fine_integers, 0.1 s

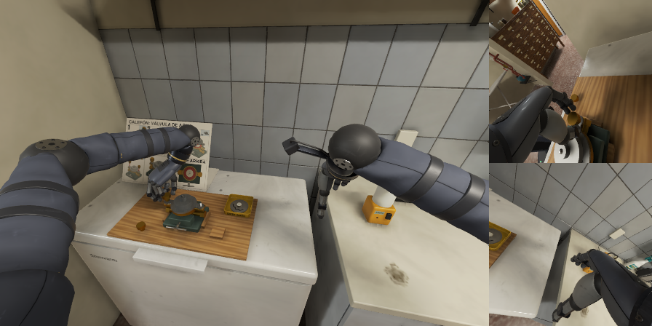R 561 5 222, 0 0 -100, 100 0 0, 96, tips 15 -12 123, 21 106 124, 4 106 125, -13 107 122, -28 104 102. L 495 491 118, 0 0 -100, 84 -54 0, 30, tips 15 -24 125, 24 -69 126, 6 -69 126, -10 -40 66, -21 -40 59. Base. Camera 133 36 555, 78 35 -52, 40 -92 0
56109,457,22160,22219,22208,-4,9600,1493,-1204,12306,2112,10564,12424,394,10632,12533,-1255,10668,12163,-2816,10435,10223,49512,49114,11841,-27555,-15084,-47,2979,1507,-2440,12466,2398,-6899,12563,648,-6939,12557,-977,-4022,6588,-2150,-3960,5901,0,0,0

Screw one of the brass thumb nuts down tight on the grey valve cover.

56050,496,22199,22218,22210,0,9600,1492,-1200,12307,2112,10562,12425,393,10631,12533,-1256,10666,12164,-2816,10434,10224,49431,49148,11838,-27218,-15691,-1,2964,1503,-2454,12466,2400,-6893,12565,645,-6987,12500,-979,-4030,6558,-2141,-3964,5838,-5,-2,-2
